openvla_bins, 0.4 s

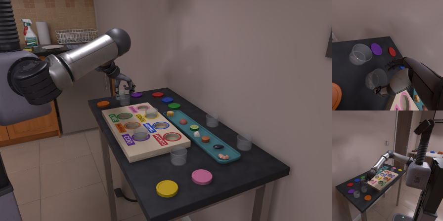R -202 -84 1258, 2 92 40, 81 -25 54, 56, tips 12 5 105, 20 74 105, 5 74 105, -8 34 56. Base. Camera 1336, -2 -92 -40

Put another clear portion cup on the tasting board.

127 131 128 128 128 128 179 128 128 128 128 128 128 128 128 128 128 128 128 128 128 128
